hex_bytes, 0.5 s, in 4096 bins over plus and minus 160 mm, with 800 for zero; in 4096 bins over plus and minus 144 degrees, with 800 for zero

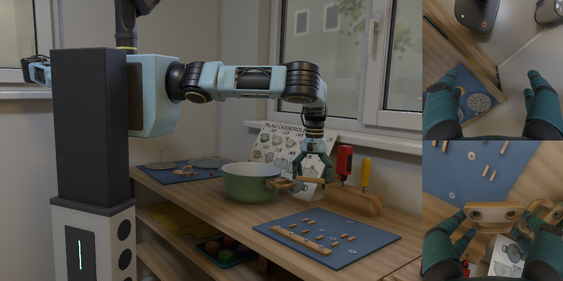R 347 304 1133, 1 100 0, -91 1 41, 87, tips 19 -50 131, 19 54 131, -19 41 132, -19 -40 132. L -388 157 1448, 0 100 -1, -99 0 13, 112, tips 19 66 131, 19 -66 131, -19 -66 131, -19 66 131. Base. Camera 446, 0 16 99, 100 -1 0

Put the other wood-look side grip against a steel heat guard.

4A1E2479C8037FD6F85D98008747F280076E7E88007777F280087E7E3800800800800800800000800800800800800800800800800800800800800800800
